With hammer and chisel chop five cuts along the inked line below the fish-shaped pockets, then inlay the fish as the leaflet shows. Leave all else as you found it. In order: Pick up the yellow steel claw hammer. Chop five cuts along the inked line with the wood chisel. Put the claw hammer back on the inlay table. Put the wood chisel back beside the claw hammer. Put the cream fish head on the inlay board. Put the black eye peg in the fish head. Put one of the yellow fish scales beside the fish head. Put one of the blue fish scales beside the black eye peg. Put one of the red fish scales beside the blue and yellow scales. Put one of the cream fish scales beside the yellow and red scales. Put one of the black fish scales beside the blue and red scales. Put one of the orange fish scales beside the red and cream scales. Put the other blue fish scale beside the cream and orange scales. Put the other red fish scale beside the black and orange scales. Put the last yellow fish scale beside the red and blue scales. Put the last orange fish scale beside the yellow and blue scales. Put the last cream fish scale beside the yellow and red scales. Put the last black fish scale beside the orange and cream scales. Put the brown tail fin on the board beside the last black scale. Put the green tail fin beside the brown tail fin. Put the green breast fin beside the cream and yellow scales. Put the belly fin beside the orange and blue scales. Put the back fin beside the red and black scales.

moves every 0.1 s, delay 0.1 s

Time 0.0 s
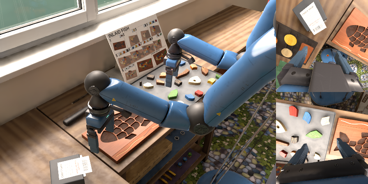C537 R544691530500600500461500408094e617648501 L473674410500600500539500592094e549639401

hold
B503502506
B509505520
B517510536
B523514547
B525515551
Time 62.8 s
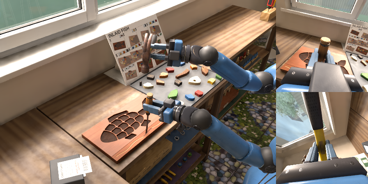C537 R510624483401499512496597476027e635666492 L511676464417515554555500584026e627708421

R505532499509500500500 L499502501
R486424506475500505500
R486424505477500504500
R506523497508500499500
R517598493530500495500
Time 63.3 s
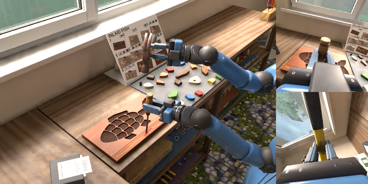C537 R510624483401499512496597476027e635666492 L511676464417515554555500584026e627708421

R505533499509500499500
R487424506475500505500
R487425505477500503500
R506523497508500498500
R517599493530500495500
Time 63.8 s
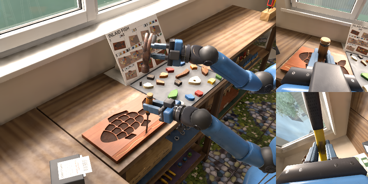C537 R510624483401499512496597476027e635666492 L511676464417515554555500584026e627708421

R505533499509500500500
R487425506476500505500
R487425505478500503500
R506522497508500498500
R516599492530500495500
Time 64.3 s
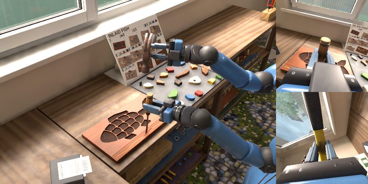C537 R510624483401499512496597476027e635666492 L511676464417515554555500584026e627708421

R505534499509500500500
R487426506475500505500
R487425505477499503500
R506522497508499498500
R517599493530500494500
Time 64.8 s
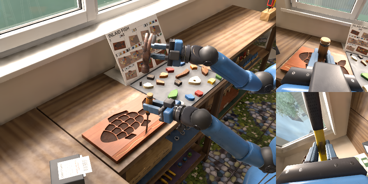C537 R510624483401498512495597476027e635666492 L511676464417515554555500584026e627708421

R505533499509501499500
R486425506475500505500
R482400507469500505500 L500500500
R493445503483500503500 L500496500
R498488500 L498495499500503500500
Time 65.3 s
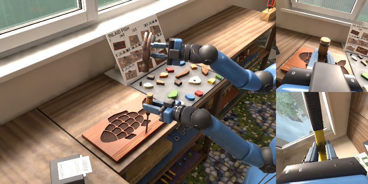C537 R509620484401499512495596471027e633663492 L511676464417515554555500584026e627708421

R498500498 L496495495499509499500
R498498496499500501500 L496497493499511499500
R498498494 L498499494
R498497495 L500502497500502500500
R499497497 L501503500
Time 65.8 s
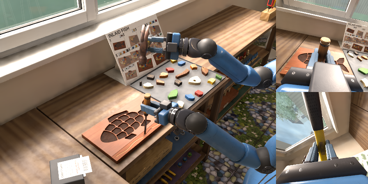C537 R507618482401499512495594467027e632660491 L509675461424517563564500577026e622706419

L501503501
R500499499
hold
hold
R501498500
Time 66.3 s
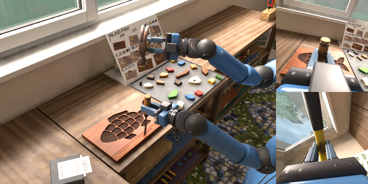C537 R506618481401499512495594467027e632659490 L509676461425517564565500576026e623706418

R505522499507500499500
R513574496524500497500
R518608494534500495500
R506539498512500498500
R488433505478500504500
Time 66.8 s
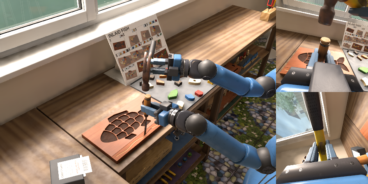C537 R511646480401500512500600499027e641676491 L509676461425517564565500576026e623706418

R484414506474500503500 L500502500
R501497499501500500500
R517590494528500496500
R510560497517500498500
R492453503485500503500
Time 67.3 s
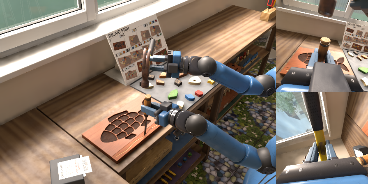C537 R510644480401501512500600496027e640674491 L509676461425516564565500576026e623706418

R483408505472499502500
R498477500494499501500
R515578495525500497500
R513578496523500498500
R496475502491500503500
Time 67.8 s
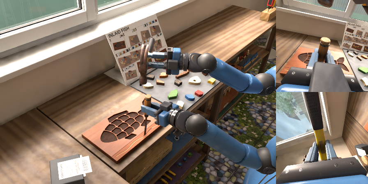C537 R510641480401501512500600493027e639673491 L509676461425516564565500576026e623706418

R483407506470500503500
R495455502488500502500
R513562495521500497500
R515592494527500497500
R499498501498500502500
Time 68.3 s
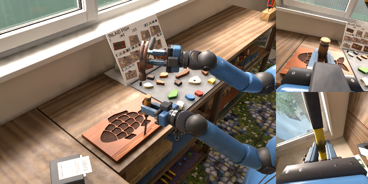C537 R510638480401501512499600490027e638671491 L509676461425516564565500576026e623706418

R484412506471500503500
R491438503482500503500
R510544495515500498500
R516600493530500495500
R503520500505500500500
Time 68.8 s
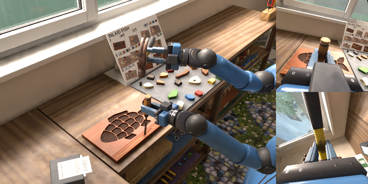C537 R509635480401500512498599487027e637670491 L509676461425516564565500576026e623706418

R486421506474500504500
R487425505478500503500
R506521497508499499500
R517599493530500496500
R506542498511500499500
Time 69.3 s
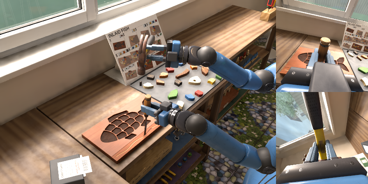C537 R509632480401500512498599484027e636668491 L509676461425516564565500576026e623706418

R489436505479500504500
R482400507468500503500
R490435503480499503500
R498482501494499501500
hold
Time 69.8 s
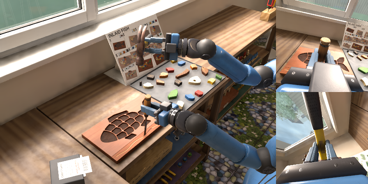C537 R506617481401499512496594468027e631658491 L509676461425516564565500576026e623706418

hold
hold
hold
R501498499
hold
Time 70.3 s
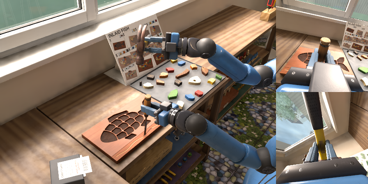C537 R506618482401500512496594467027e631658491 L509676461425517564565500576026e623706418

R500498500
hold
hold
R511550495517501498500
R521602490534501496500
R516588491526500497500
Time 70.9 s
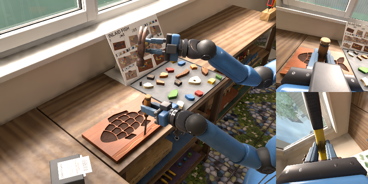C537 R508625481401500512497597477027e634664490 L509676461425517564565500576026e623706418

R498482500494500502500
R484408507470500504500
R492446503485499503500
R511554495518499497500
R516597493529500496500
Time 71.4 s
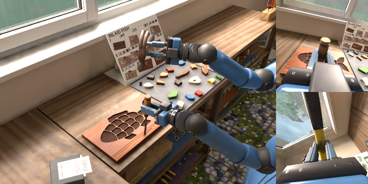C537 R508624480401499512496597476027e634663490 L509676461425517564565500576026e623706418

R501509500502500501500
R485415506472500504500
R489431504480500503500
R508534496512500498500
R517601492531500495500
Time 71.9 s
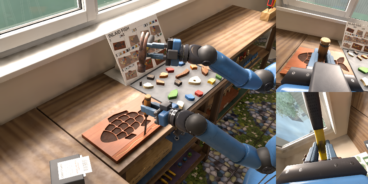C537 R508623481401499512495597475027e634663490 L509676461425517564565500576026e623706418

R505532498508500499500
R487428506476500504500
R486420506476500504500
R504511498504500500500
R517598492530500495500
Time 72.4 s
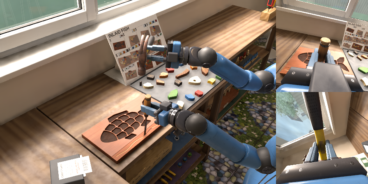C537 R508623481401499512496597475027e634663490 L509676461425517564565500576026e623706418

R508553496515500498500
R490445504482500504500
R484411506472499503500
R500489500497500500500
R516587494527500496500
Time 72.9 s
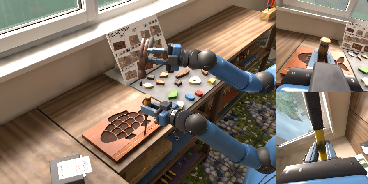C537 R507624480401499512496597475027e634663490 L509676461425517564565500576026e623706418

R511571495
R494464503488500503500
R483407507471500505500
R496466502491500502500
R514571494523500496500
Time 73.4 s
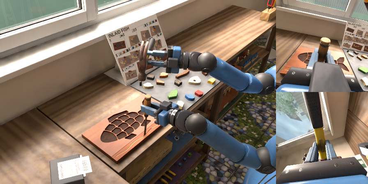C537 R507625481401499512496597476027e634664490 L509676461425517564565500576026e622706418

R514587494526500496500
R498488501495500502500
R484406507470500505500
R486409506473500505500
R495464502489499502500
